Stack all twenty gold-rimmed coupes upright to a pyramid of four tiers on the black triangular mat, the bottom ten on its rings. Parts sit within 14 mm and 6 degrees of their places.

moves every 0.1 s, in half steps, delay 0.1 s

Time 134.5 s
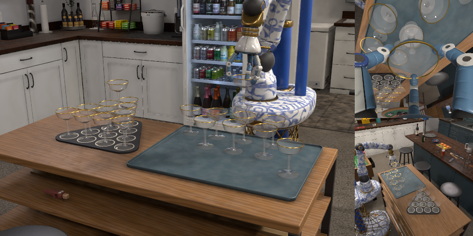C517 R554585637489599491461487409074t500455646i539522646m461522646e605507708

R405494558
R405494558502500501500
R405492558
R405492558
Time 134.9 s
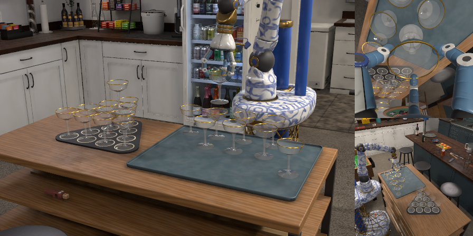C517 R533583649490599491461488409074t500455646i539522646m461522646e597505710

R405492558e475506480
R407492557e476510470
R407492557
R406492559
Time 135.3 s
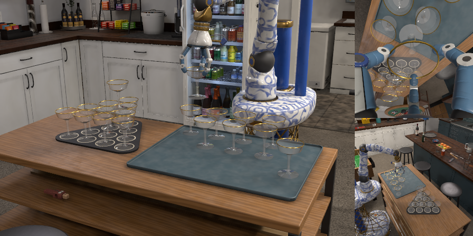C517 R513582661490599491461488409074t500455646i539522646m461522646e590507705

R405490558
R406490559
R406490559e440524463
R407490557
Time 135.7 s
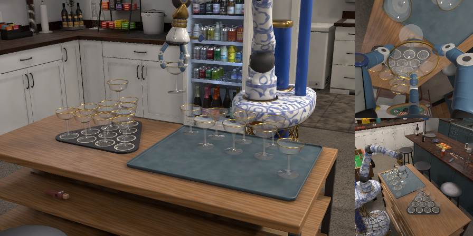C517 R492580674490599491461488409074t500455646i539522646m461522646e578511697

R405492557
R405494558
R405496558501500503500
R406498555
